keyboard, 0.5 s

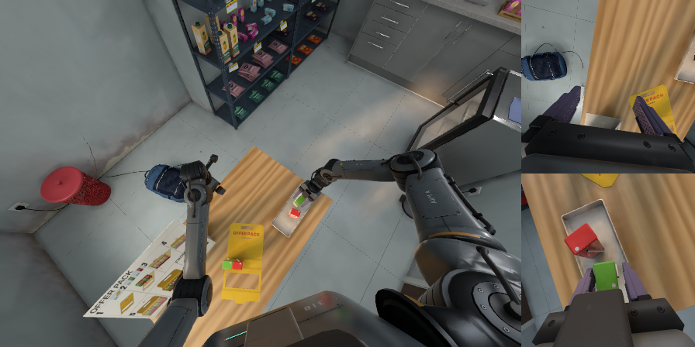R 210 924 205, -37 87 -31, -64 0 76, 51. L -209 743 234, 6 99 10, 80 2 -59, 94. Base. Head -17 69. Camera 1010, 0 93 36, 100 0 0

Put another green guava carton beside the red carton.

R> a2 r3 s2 x23
